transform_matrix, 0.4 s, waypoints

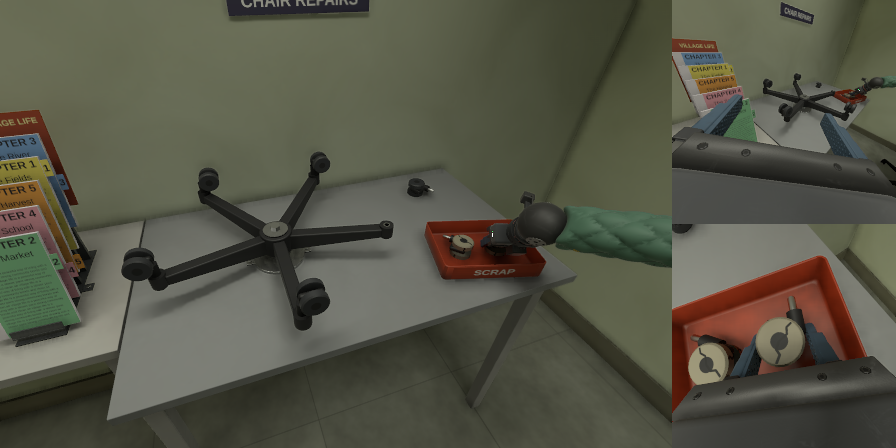R 701 -573 32, 60 -17 -78, -26 -97 1, 57. L 457 487 334, 78 -62 -7, -63 -77 -12, 110. Base. Head -12 37. Camera 140 -19 601, 78 -16 -61, -21 -98 0
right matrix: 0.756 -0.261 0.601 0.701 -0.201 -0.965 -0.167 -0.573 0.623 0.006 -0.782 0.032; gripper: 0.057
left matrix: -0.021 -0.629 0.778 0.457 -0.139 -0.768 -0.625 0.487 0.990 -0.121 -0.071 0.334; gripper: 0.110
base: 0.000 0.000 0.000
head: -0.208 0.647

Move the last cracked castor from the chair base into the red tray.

right matrix: 0.756 -0.262 0.600 0.700 -0.201 -0.965 -0.168 -0.574 0.623 0.006 -0.782 0.023; gripper: 0.071
left matrix: -0.022 -0.629 0.777 0.456 -0.139 -0.768 -0.625 0.487 0.990 -0.122 -0.070 0.334
